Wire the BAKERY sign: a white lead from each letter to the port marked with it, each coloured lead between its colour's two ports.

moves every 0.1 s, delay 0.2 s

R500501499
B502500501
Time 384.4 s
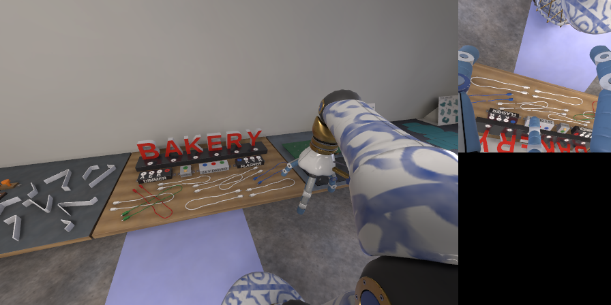C535 R556592329500600499400500498142t500418647i571541647m429541647e532537251

B507501503
B513501506
B520502508
B526503511
B532504514
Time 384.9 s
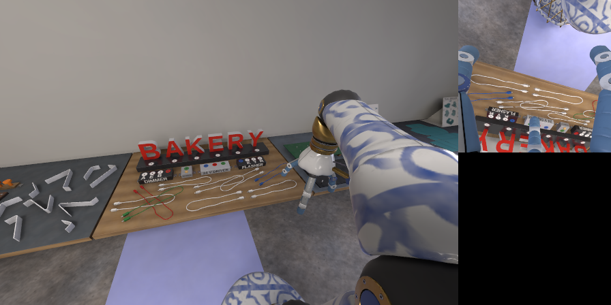C535 R556592329500600499400500498142t500418647i571541647m429541647e533537250

B537504516
B541505518
B545505519
B547505520
B548505521
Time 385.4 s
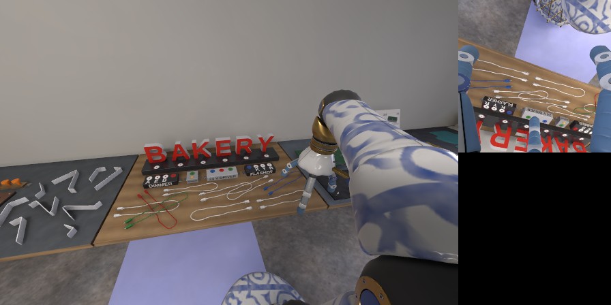C535 R556592329500600499400500498142t500418647i571541647m429541647e532537251

B548506521
B547506521
B547506520
B545505519
B540504517
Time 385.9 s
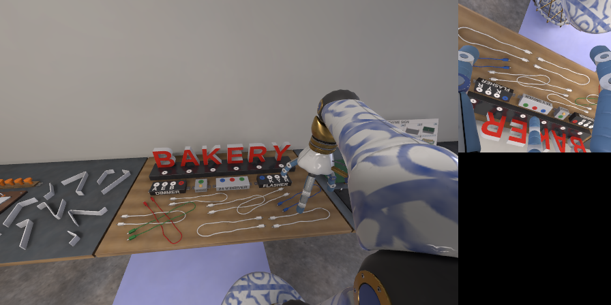C535 R556592330500600499400500498142t500418647i571541647m429541647e533537250

B536504516
B531504514
B526503511
B519502508
B513501505
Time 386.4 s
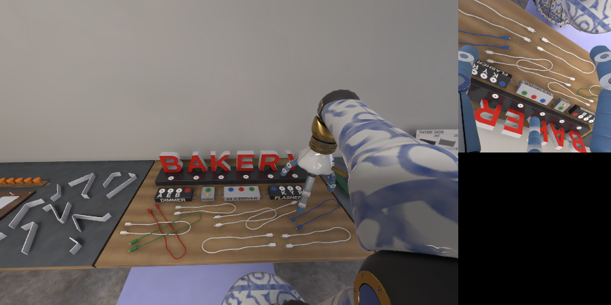C535 R556592330500600499400500498142t500418647i571541647m429541647e533537253

hold
hold
hold
hold
hold
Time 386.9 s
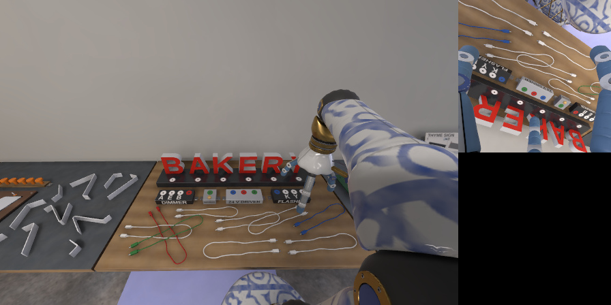C535 R556592330500600499400500498142t500418647i571541647m429541647e533537253

R502508504500499499500t500504500i496498500m504498500
R503517509500497497500t500510500i492495500m508495500
R506531518501494492500t500512500i490494500m510494500
R508543524501491488500t500510500i491495500m509495500
R510552528503487484500t500507500i491495500m509495500
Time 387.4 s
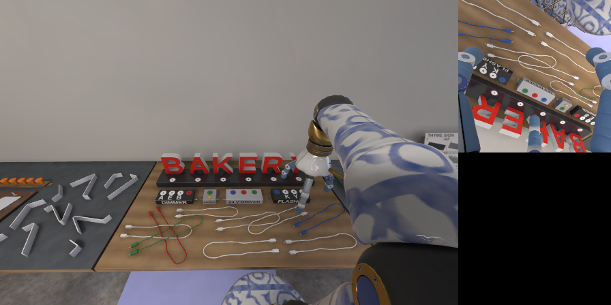C535 R557596333503600499400503495134t500425647i565537647m435537647e533537254

R511557531504484480500t500506500i491495500m509495500
R512558531506482477500t500505500i491495500m509495500
R512559532508481476500t500506500i491495500m509495500
R512559532511481477500t500507500i491495500m509495500
R512558532512481478500t500508500i491494500m509494500
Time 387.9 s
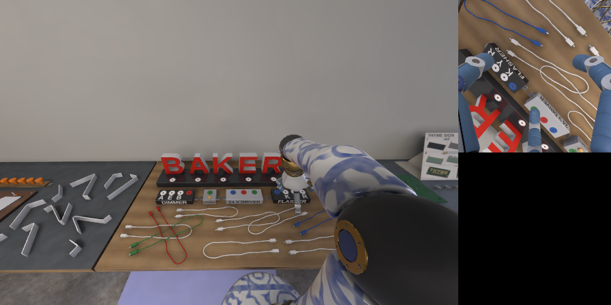C535 R565627350538592512414540468103t500437647i550529647m450529647e536537268

R511556531512482481500t500508500i490494500m510494500
R510555531511483484500t500508500i490494500m510494500
R510554527510486487500t500508500i490494500m510494500
R510552522509488490500t500508500i489494500m511494500
R508541515507492494500t500510500i489494500m511494500
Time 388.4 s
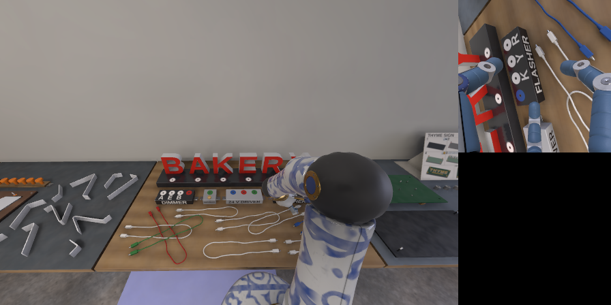C535 R572655366557571541443570457074t500449647i537521647m463521647e539544294

R505528508t500512500i489494500m512494500
R503514503t500512500i488494500m512494500
R502505501t500513499i489494499m511494499
Rt500513499i494497499m506496499
Rt500513500i496497500m504497500
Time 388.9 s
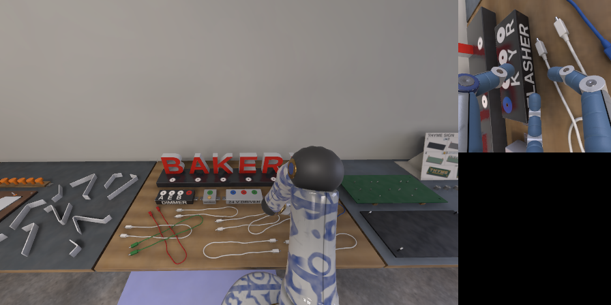C535 R575668371558566549450575457038t500466647i520512647m480512647e541552308

Rt500509500i499499500m501499500
Rt500506497i488493495m512493495
Rt500501500i499499500m501499500
R500502500t500505499i495497498m505497498
Rt500515494i485491490m515491490
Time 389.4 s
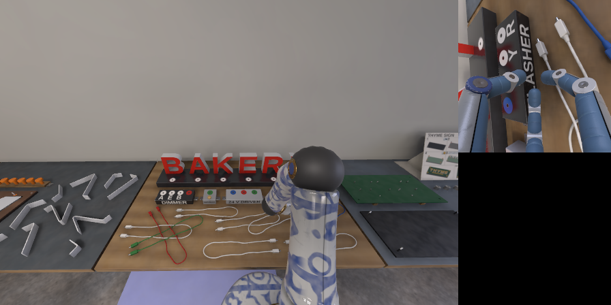C535 R575668371557566549450576457017t500480645i513507645m487507645e541552308

Rt500499501i503502501m497502501
Rt500497502
hold
hold
hold
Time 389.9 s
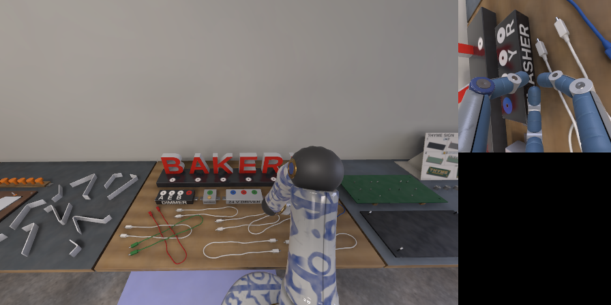C535 R575668371558566549450576457016t500482646i513507645m487507645e541552308

hold
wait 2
R508503502
R516506503
R524510505
R527512505
